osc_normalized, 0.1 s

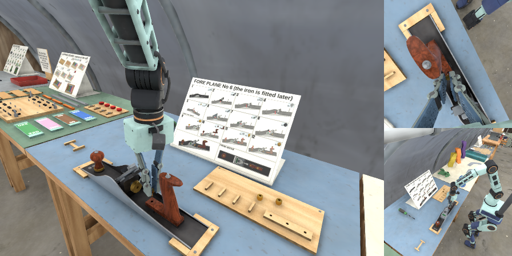R 423 267 73, 0 0 -100, -97 26 0, 10. Base. Camera 136 -51 423, 75 53 -41, 59 -81 4

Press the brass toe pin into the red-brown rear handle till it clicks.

[0.007, -0.001, -0.025, 0.000, 0.000, 0.000, 1.00, 0.000, 0.000, 0.000]
